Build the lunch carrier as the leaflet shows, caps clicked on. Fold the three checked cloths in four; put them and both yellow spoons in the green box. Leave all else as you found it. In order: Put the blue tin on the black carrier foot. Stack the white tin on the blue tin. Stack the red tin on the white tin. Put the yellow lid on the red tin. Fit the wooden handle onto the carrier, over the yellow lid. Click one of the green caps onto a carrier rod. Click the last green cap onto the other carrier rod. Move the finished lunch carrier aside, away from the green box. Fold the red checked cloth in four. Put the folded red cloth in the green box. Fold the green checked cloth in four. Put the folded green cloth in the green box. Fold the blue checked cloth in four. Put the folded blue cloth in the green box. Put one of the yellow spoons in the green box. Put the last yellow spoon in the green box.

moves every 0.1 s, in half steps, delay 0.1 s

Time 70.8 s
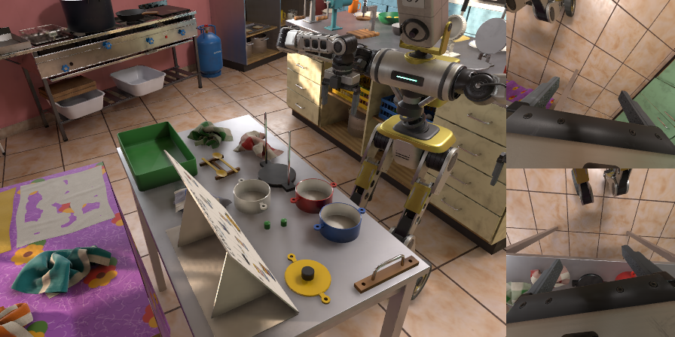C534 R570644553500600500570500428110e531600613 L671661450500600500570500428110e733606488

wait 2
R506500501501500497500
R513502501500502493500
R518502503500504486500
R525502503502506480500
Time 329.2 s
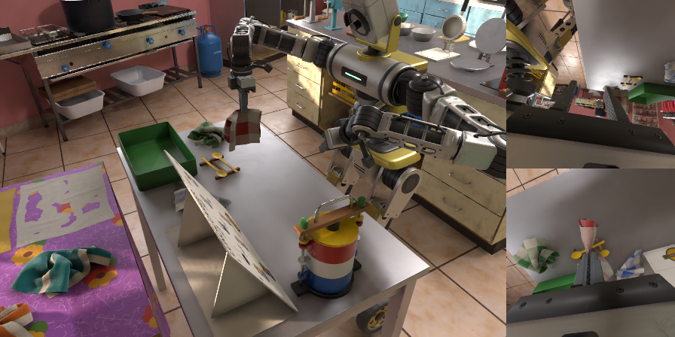C534 R488637540499600499538500407003e494590611 L552641483479571567404500471051e630612422

hold
hold
hold
hold
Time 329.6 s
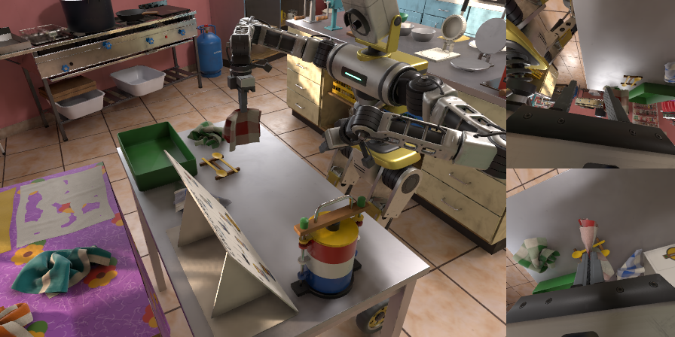C534 R488637540499600499538500407003e494590612 L552641483479571567404500471051e630612422

B503500503
B514500512
B527501523
B535501530
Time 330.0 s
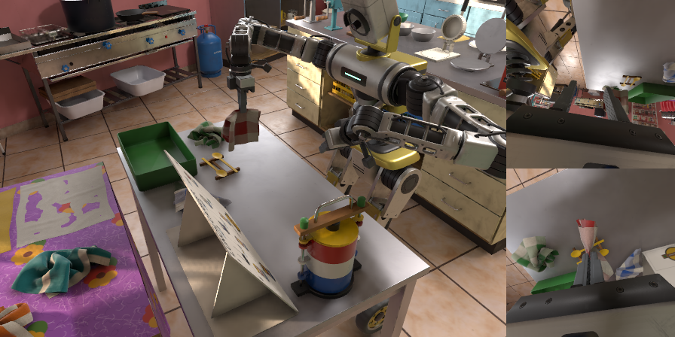C534 R487637537498600499539500408003e491590609 L551641482478571567405500469051e630612421

L498502497 B531501527
B517500515
R503498505
hold
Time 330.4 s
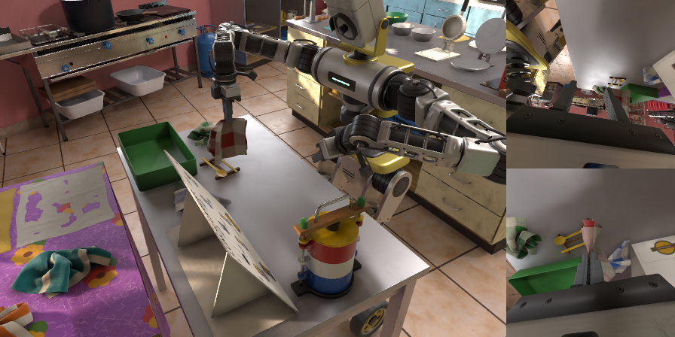C534 R476638522499600500546500411003e476590594 L545642471474571566407500462051e629612418

hold
hold
hold
hold
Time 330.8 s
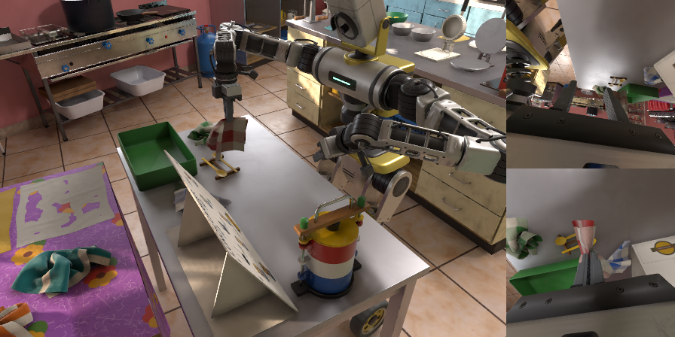C534 R477637523499600499545500411003e477590595 L546641472474571565407500463051e629612418

hold
hold
hold
hold
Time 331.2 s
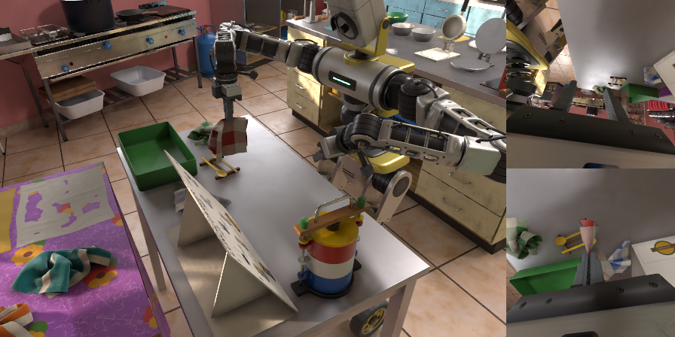C534 R477637523499600499545500411003e477590595 L546641472474571565407500462051e629612418

hold
hold
hold
hold
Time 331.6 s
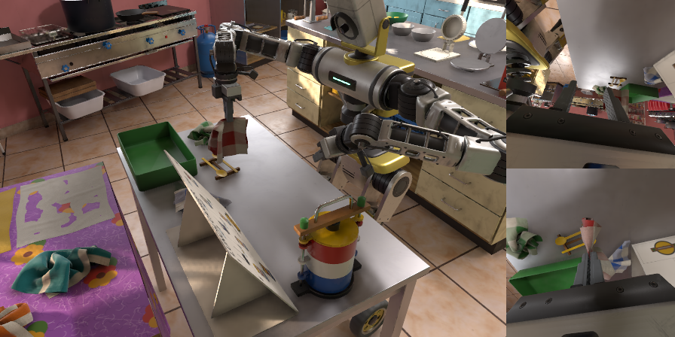C534 R477637523499600499545500411003e477590595 L546641472474571565407500462051e629612418

hold
hold
hold
hold
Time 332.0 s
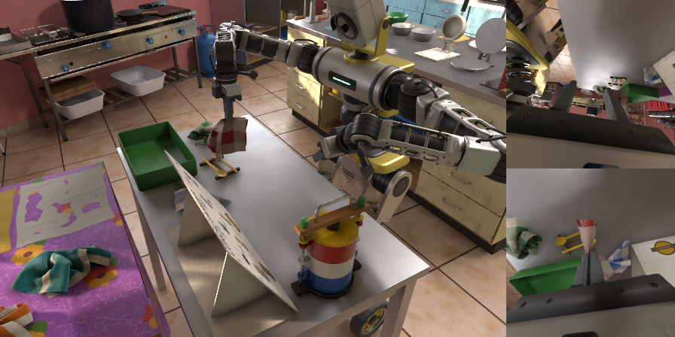C534 R477637523499600499545500411003e477590595 L546641472474571565407500462051e629612418

hold
hold
hold
hold
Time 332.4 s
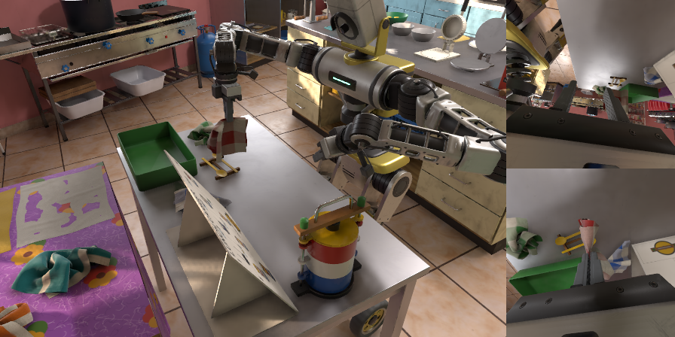C534 R477637523499600499545500411003e477590595 L546641472474571565407500462051e629612418

hold
hold
hold
hold
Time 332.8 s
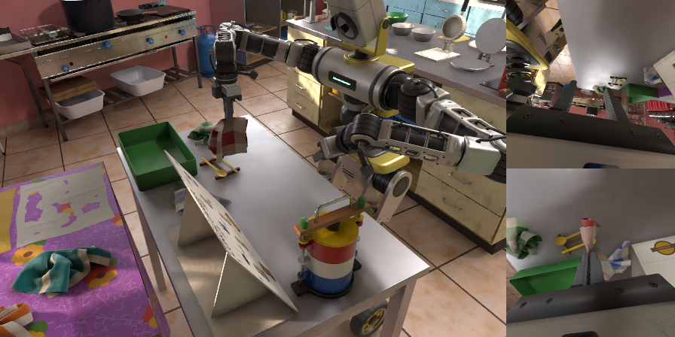C534 R477637523499600499545500411003e477590595 L546641472474571565407500462051e629612418

hold
hold
hold
hold
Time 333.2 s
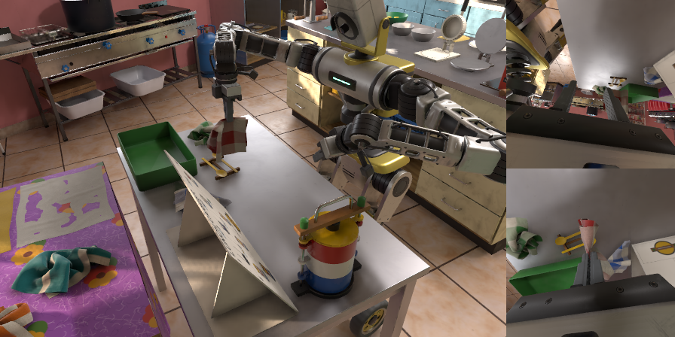C534 R477637523499600499545500411003e477590595 L546641472474571565407500462051e629612418

hold
hold
hold
hold
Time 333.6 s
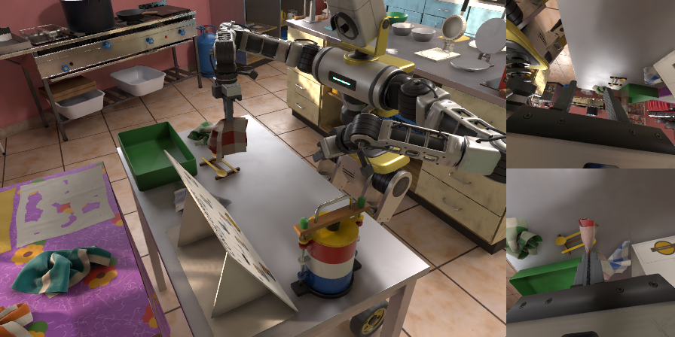C534 R477637523499600499545500411003e477590595 L546641472474571565407500462051e629612418

hold
hold
hold
R493500504
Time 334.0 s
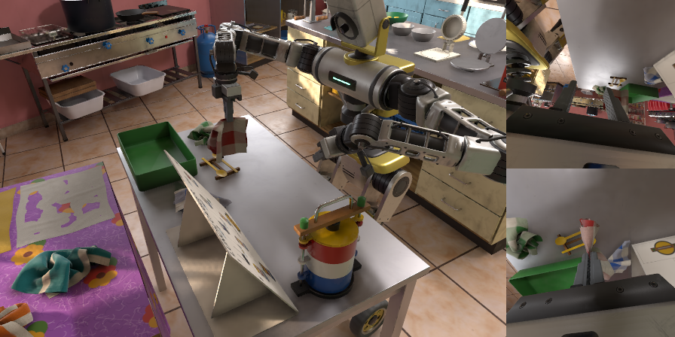C534 R477637523499600499545500411003e477590595 L546641472474571565407500462051e629612418

R484498508
R472498515501502502500
R462496522500502504500
R450496526500502504500
